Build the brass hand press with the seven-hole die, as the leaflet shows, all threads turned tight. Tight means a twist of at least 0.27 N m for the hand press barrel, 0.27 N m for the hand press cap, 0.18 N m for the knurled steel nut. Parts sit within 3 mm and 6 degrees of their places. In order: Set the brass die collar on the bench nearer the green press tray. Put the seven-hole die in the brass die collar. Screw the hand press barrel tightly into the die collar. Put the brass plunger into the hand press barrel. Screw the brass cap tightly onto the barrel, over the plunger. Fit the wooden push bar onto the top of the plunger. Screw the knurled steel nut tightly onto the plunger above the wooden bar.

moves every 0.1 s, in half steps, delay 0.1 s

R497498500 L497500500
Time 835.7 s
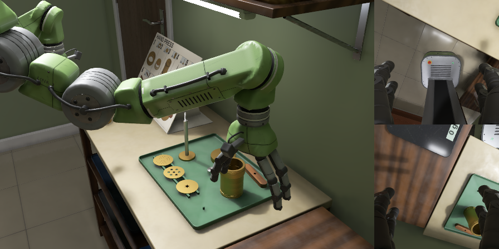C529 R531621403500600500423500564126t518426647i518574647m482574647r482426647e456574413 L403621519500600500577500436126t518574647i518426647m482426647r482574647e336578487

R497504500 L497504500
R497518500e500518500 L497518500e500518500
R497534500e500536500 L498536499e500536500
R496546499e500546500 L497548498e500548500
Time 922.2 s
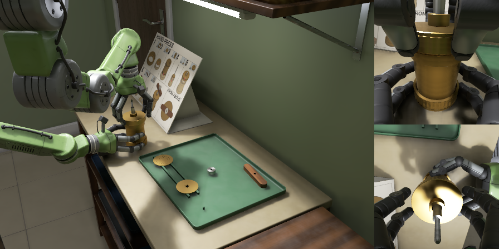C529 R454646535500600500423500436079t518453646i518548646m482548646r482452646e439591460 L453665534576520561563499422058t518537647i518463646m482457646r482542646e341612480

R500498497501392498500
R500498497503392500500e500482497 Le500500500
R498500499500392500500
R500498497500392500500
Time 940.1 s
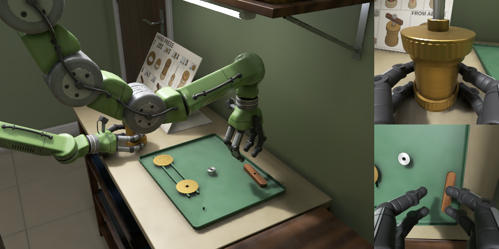C529 R544652476499600500590501544028t518478647i518522647m482522646r482479646e477593441 L453665534576520561563499422058t518536646i518463647m482457646r482542646e342611480

R529528479501512498500
R509518494500504497500
R500504500
hold
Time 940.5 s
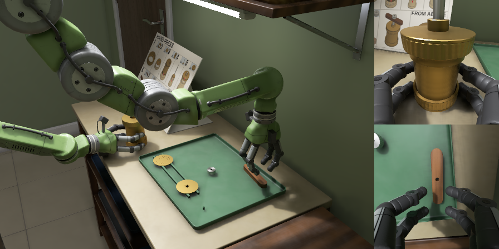C529 R551657471499600500593500536028t518478647i518522647m482522646r482478646e480592440 L453665534576520561563499422058t518536646i518463647m482457646r482542646e342611480

hold
hold
hold
R497498500
R496498502
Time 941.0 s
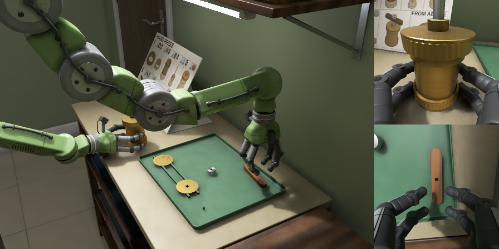C529 R551657471500600500593500536028t518478647i518522647m482522646r482478646e480592440 L453665534576520561563499422058t518536646i518463647m482457646r482542646e342611480

hold
hold
hold
R497512500
R499526502
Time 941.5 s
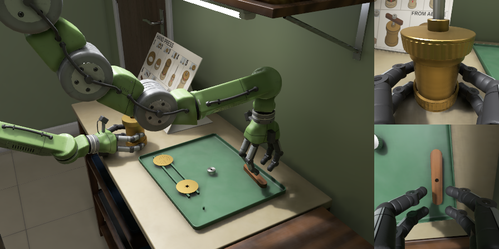C529 R550657472500600500593500536028t518478647i518522647m482522646r482478646e480592440 L453665534576520561563499422058t518536646i518463647m482457646r482542646e342611480

R499534502
R499534502
R497532500
R497526500
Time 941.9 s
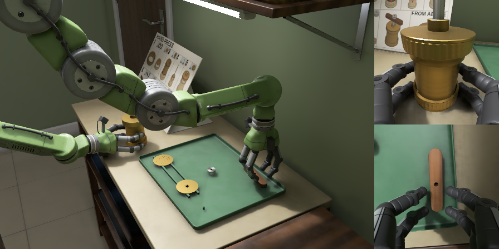C529 R551665472500600500593500536028t518478647i518522647m482522646r482478646e481592441 L453665534576520561563499422058t518536646i518463647m482457646r482542646e342611480

R498514499
R498502499
hold
Li500526492m500528495r500471495
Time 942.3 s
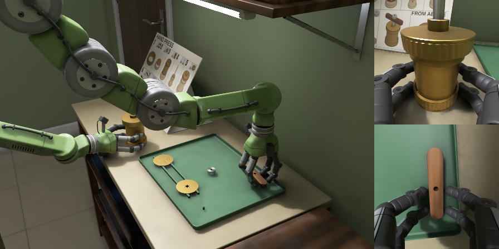C529 R551667472500600500593500536028t518478647i518522647m482522646r482478646e481592441 L453665534576520561563499422058t518536646i518463647m482457646r482542646e342611480

Rt500503500i500497500m500498500r500502500
Rt500509500i500492500m500492500r500508500
Rt500502499i500498499m500498499r500502499
Rt500507498i500490497m500489497r500511497
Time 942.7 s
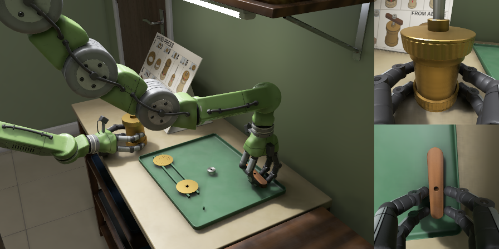C529 R551667472500600500593500536020t518483647i518518647m482518647r482482647e481592441 L453665534576520561563499422058t518536646i518463646m482457646r482542646e342611480

Rt500512494i500481492m500482492r500518492
Rt500517493i500476490m500476490r500523490
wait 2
R497496500
R496480502
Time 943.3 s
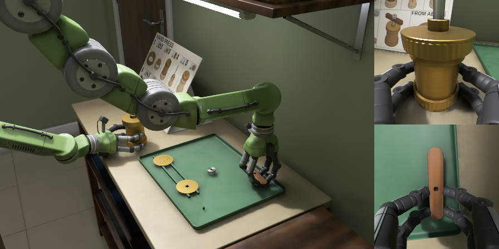C529 R551668472500600500593500536016t518484646i518516646m482516645r482484645e481592441 L453665534576520561563499422058t518536646i518463646m482457646r482542646e342611480

R488462506500498500500
R468450524500482500500
R440450544500462500500
R418450562500446500500
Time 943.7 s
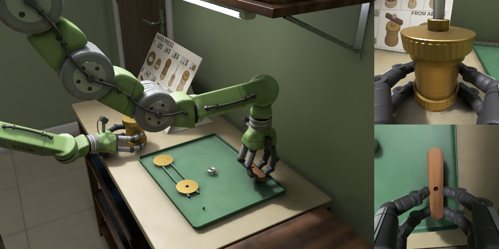C529 R546660476500600500590500544016t518484646i518516646m482516645r482484645e475594442 L453665534576520561563499422058t518536646i518463646m482457646r482542646e342611480

R403452576500438500500
R396452583500434500500
R393450584499432502500
R394448582499432502500
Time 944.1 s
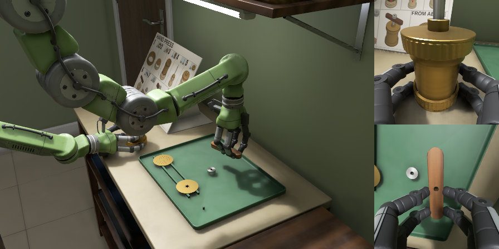C529 R527650491501600500562499578016t518484646i518516646m482516645r482484645e464597445 L453665534576520561563499422058t518536646i518463646m482457646r482542646e342611480

R397448582499432502500
R397446582500432503500
R397444582500432503500
R397444582500432500500
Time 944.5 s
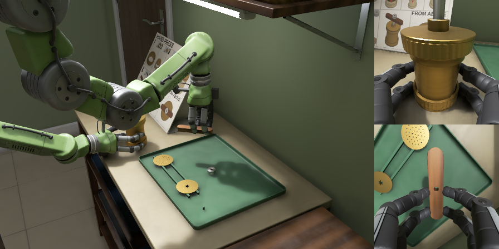C529 R505639508501600500518500598016t518484646i518516646m482516645r482484645e456594451 L453665534576520561563499422058t518536646i518463646m482457646r482542646e342611480

R397446582500434500500
R397448582500434503500e474458545 Le500502500
R398450580500434503500
R405458573500440500500
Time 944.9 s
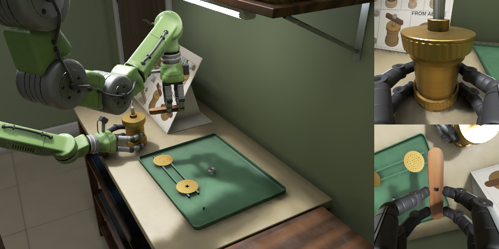C529 R484629525500600500470500595016t518484646i518516646m482516645r482484645e450586460 L453665534576520561563499422058t518536646i518463646m482457646r482542646e342611480

R418466565500448500500
R441480546502462501500
R463488532502476501500
R482496515502488501500
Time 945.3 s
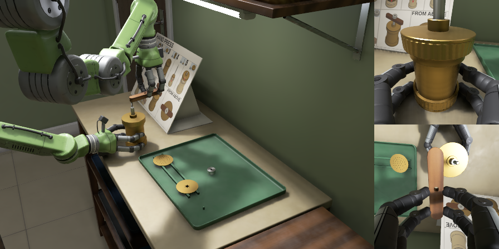C529 R469623537501600500440500580016t518484646i518516646m482516645r482484645e446582467 L453665534576520561563499422058t518537646i518463646m482457646r482542646e342611480

R493496503
hold
hold
hold
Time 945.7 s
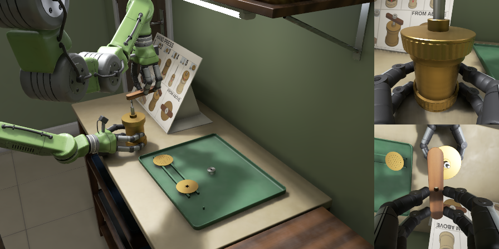C529 R467622539500600501437500578016t518484646i518516646m482516645r482484645e446581467 L453665534576520561563499422058t518536646i518463646m482457646r482542646e341611480

hold
R502500497
hold
R501500496
hold
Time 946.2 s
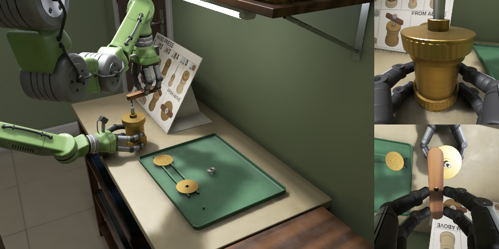C529 R467623539500600501438500578016t518484646i518516646m482516645r482484645e446582467 L453665534576520561563499422058t518536646i518463646m482457646r482542646e341611480

hold
hold
R481500499
R464502499
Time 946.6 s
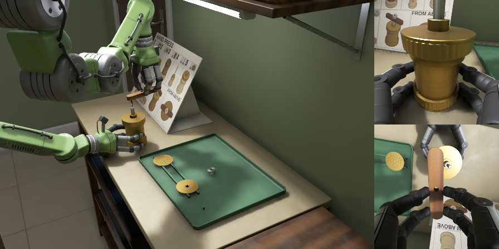C529 R466623539500600501438500578016t518484646i518516646m482516645r482484645e445582467 L453665534576520561563499422058t518536646i518463646m482457646r482542646e341611480

R454504500
R455506498499500502500
R470510498
R490514498
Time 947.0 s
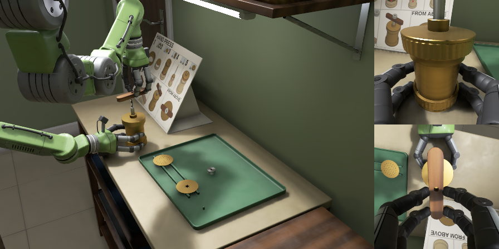C529 R458624539500600500438500578016t518484646i518516646m482516645r482484645e442583466 L453665534576520561563499422058t518537646i518463646m482457646r482542646e342611480

R498514499
R501514498
hold
hold
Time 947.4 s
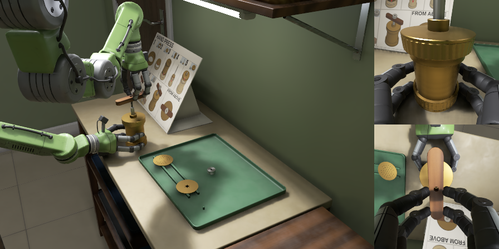C529 R458627539500600500438500578016t518484646i518516646m482516645r482484645e442585466 L453665534576520561563499422058t518536646i518463646m482457646r482542646e341611480

hold
hold
R500512497
R500526497
R500530497
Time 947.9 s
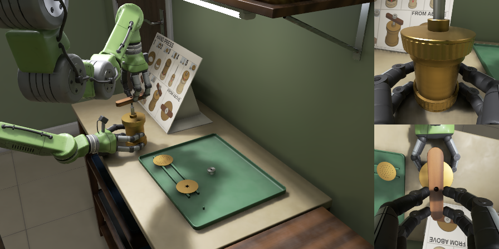C529 R458630539500600500438500578016t518484646i518516646m482516645r482484645e442586466 L453665534576520561563499422058t518536646i518463646m482457646r482542646e341611480

R498520499
R498510499
hold
hold
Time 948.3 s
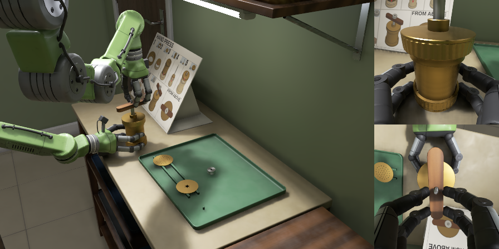C529 R458633539500600500438500578017t518483646i518516646m482516646r482483646e442588465 L453665534576520561563499422058t518537647i518463647m482457646r482543647e341611480

hold
Rt500508497i500489496m500489496r500512496 Lt500492499i500514498m500515499r500485499
Rt500501500i500499500m500499500r500501500 Lt500501500i500501500m500500501r500500501
Rt500499500i500501500m500501500r500499500 Li500499500m500499500r500501500
Rt500498500i500501500m500501500r500498500 Lt500501500i500498500m500499500r500501500
Rt500498500i500502500m500501500r500498500 Lt500501500i500498500m500498500r500501500
Rt500498500i500502500m500502500r500498500 Lt500502500i500498500m500498500r500502500
Rt500493500i500507500m500507500r500493500 Lt500511500i500491500m500492500r500508500
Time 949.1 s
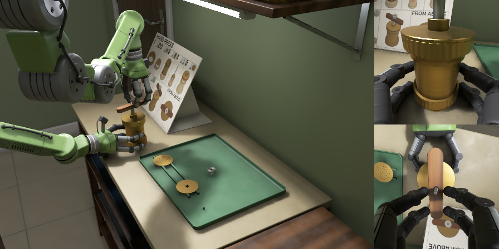C529 R458633539500600500438500578022t518481646i518519646m482518646r482481646e442588465 L453665534576520561563499422063t518539647i518460647m482454647r482545647e341611480

R500496497m500507500 L498496496t500515500i500486500m500488500r500513500
R500480497i500506500m500506500 L485492487t500513500i500486500m500489500
R503464495 L470484477m500495500r500505500
R514454488501494498500t500499500 L457476467m500501500r500500499
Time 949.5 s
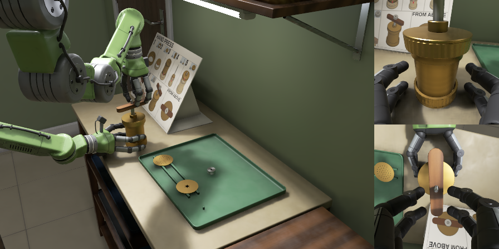C529 R458629539500600500438500578036t518474646i518526646m482526646r482474646e442586466 L450663532576520561563499422093t518554647i518446647m482443647r482557647e337610480

R527460475500486500500 L453466462i500499500m500502500
R551482455500474500500 L455452464r500499500
R572506438500462500500 L461438468
R587530424498454499500 L466428472500502500500
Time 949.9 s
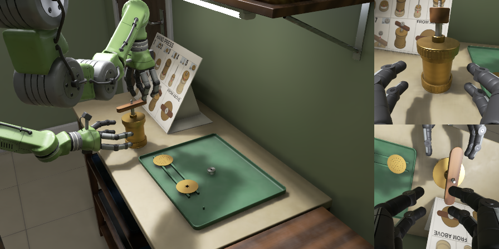C529 R468625531500600501425499566037t518474646i518526646m482526646r482474646e445585460 L440654525576520561563499422094t518555647i518445647m482444647r482556647e324606481

R589544418498448499500 L472424478
R587554417498446499500e514516444 L478436482503502500500e473488508
R586558419500446500500 L486454488e475484512
R586558419500448500500 L492476494
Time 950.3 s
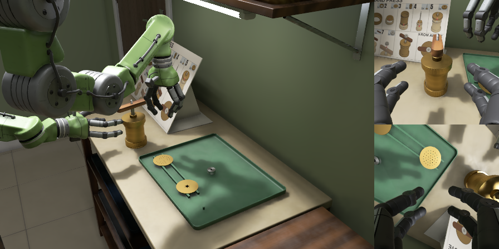C529 R487636514499600500406499533037t518474646i518526646m482526646r482474646e449588449 L436641521577520560562500421094t518555647i518445647m482444647r482556647e315602484

R589556418500448497500
R589554418500446497500
R588550420500448497500
R576546429501452498500
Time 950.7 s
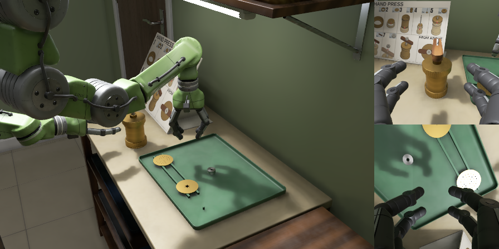C529 R505648497500600500400500496037t518473646i518526646m482526646r482474646e453591441 L435640521577520560562500421094t518555647i518445647m482444647r482556647e315601484

R561544440501460498500
R539538461498474499500
R519532479498486499500
R507518493500494497500
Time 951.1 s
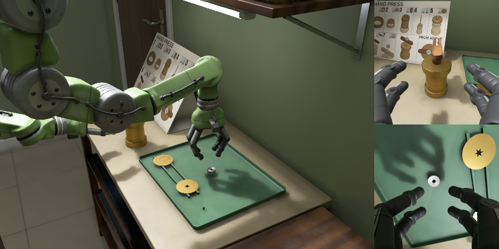C529 R515656489499600500403499475037t518473646i518526646m482526646r482474646e456592439 L435640521577520560562500421094t518555647i518445647m482444647r482556647e315601484

hold
hold
hold
hold
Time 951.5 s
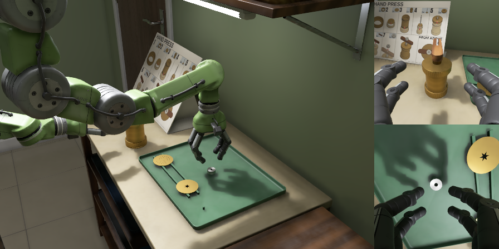C529 R515657488500600500403500474037t518473646i518526646m482526646r482474646e456593439 L435640521577520560562500421094t518555647i518445647m482444647r482556647e315601484

hold
R497498500
hold
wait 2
R500512500
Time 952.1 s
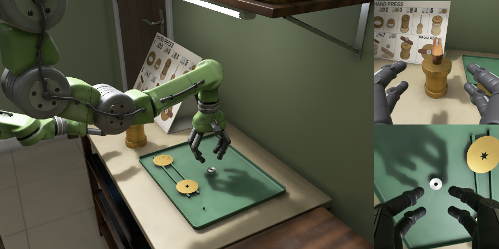C529 R515657489500600500403500474037t518473646i518526646m482526646r482474646e456593439 L435640521577520560562500421094t518555647i518445647m482444647r482556647e315601484

R500528500
R500538500
R500536500
R498532499
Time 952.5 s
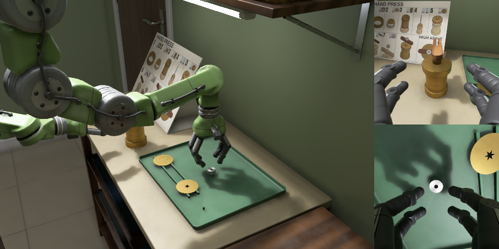C529 R515663489500600500403500474037t518473646i518526646m482526646r482474646e456594440 L435640521577520560562500421094t518555647i518445647m482444647r482556647e315601484

R497528498
R498516499
hold
R498498499
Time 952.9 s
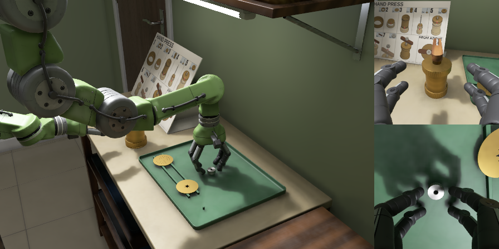C529 R515668489500600500403500474037t518473646i518526646m482526646r482474646e457595440 L435640521577520560562500421094t518555647i518445647m482444647r482556647e315601484

hold
Rt500502500i500498500m500498500r500502500 Lt500498500i500502500m500503500r500498500
R498498499500498500500t500508500i500492500m500492500r500507500 L503498502t500492500i500508500m500508500r500492500
Rt500506500i500494500m500495500r500505500 L510498507t500489500i500511500m500512500r500489500
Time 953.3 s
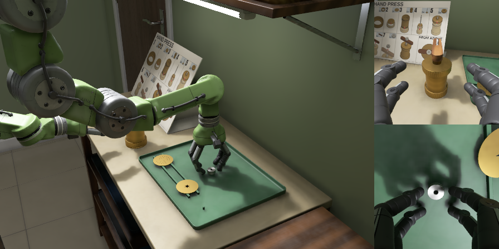C529 R515668489500600500403500474035t518475646i518526646m482525646r482475646e456596440 L435640521577520560562500421093t518554647i518445647m482446647r482555647e315601484

Rt500505498i500492498m500492498r500508498 L515498510t500491500i500511500m500512500r500489500
Rt500501500i500499500m500499500r500501500 L515498510t500494500i500512500m500512500r500488500
Rt500504501i500496501m500497501r500503501 L515498510t500496500i500512500m500512500r500488500
Rt500498501i500502501m500498501 L515498510t500496500i500512500m500512500r500488500
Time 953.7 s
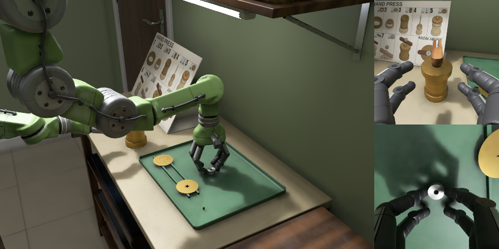C529 R515668489500600500404500474023t518480646i518519646m482519646r482481645e456595440 L439640524577519560562500421068t518543647i518459647m482460647r482541647e318603481

Rm500496500r500503500 L515498510t500494500i500511500m500510500r500489500
R498496499t500505498i500493498m500494498r500505498 L513500509t500490500i500505500m500505500r500495500
R498480499t500515496i500481494m500485494r500515494 L512500511t500488500i500504500m500504500r500496500
R493464503500496500500t500521492i500473488m500477489r500523489 L510498510t500496499i500508498m500508498r500492498
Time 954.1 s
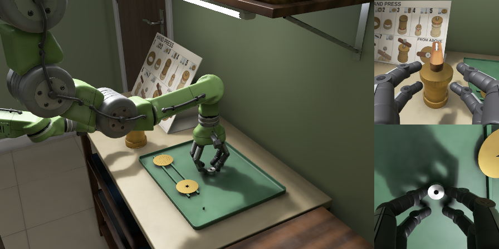C529 R515667489500600500404500474021t518481646i518518646m482514645r482485645e456595440 L442640526577520560562500421049t518534647i518470647m482470647r482530647e321604479

R482454512500474500500t500520492i500472487m500479490r500521490 L507498505t500499500i500502500m500502500r500498500
R465456522500448500500t500520491i500471486 Lt500498500i500503500m500502500r500497500
R450454533500426500500t500519492i500473488m500487494r500514494 Lt500490498i500509498m500509498r500491498
R437456541500412500500t500518492i500474488m500488494r500512494 Lt500498500i500499500m500498500r500501500
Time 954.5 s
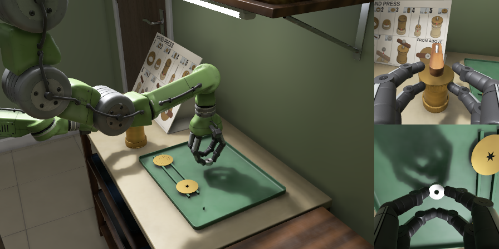C529 R510658492500600500413500450018t518483646i518517646m482505642r482494642e453593440 L443640527577519560562500421040t518530647i518474646m482474646r482526647e322605479

R432456545500406500500t500517493i500475489m500489495r500511495 Lt500500501
R431454547499404502500t500516493i500476490m500490495r500510495 Lt500503501i500494501
R431452547499402502500t500516494i500477491m500491496r500509496
R434450546499402502500t500515494i500478491m500492496
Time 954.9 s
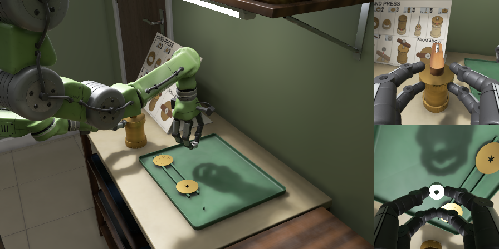C529 R496649502501600500464500407018t518483646i518518646m482505642r482494642e448589442 L443640527577519560562500421038t518528647i518473646m482473646r482527646e322605479

R433450544502404501500r500508496
R433450544502402501500t500514495i500479492m500493497r500507497
R433452544500402500500t500513495i500480492m500494497r500506497
R432450545499402502500i500481493m500495498r500505498
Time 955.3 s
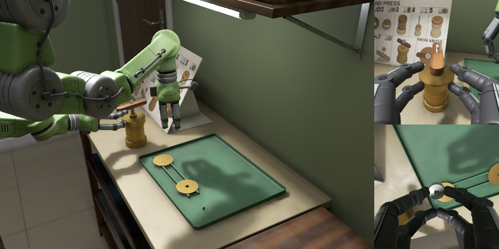C529 R482639512501600500533500406018t518483647i518518647m482505642r482494643e445583445 L443640527577519560562500421039t518528647i518473646m482472646r482527646e322604479

R432450545500402503500t500512495i500482493m500496498
R434452546502404501500i500483494r500504499e487456525 Le499500502
R433456544500406500500t500511496i500484494m500497499r500503499
R433460544500406500500
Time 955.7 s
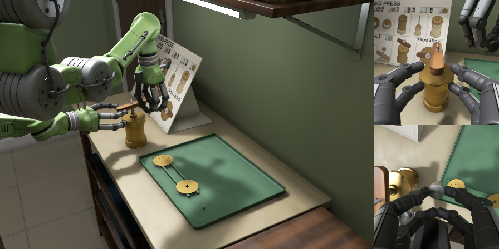C529 R470630520500600500581500442019t518483647i518518647m482506643r482493643e443577449 L443640527577520560562500421039t518528647i518473646m482472646r482527646e322605479

R439472538502418501500
R448482532500434503500i500485495m500497499r500503499
R462492523499452502500t500510496m500498499r500502499
R474496513500468500500
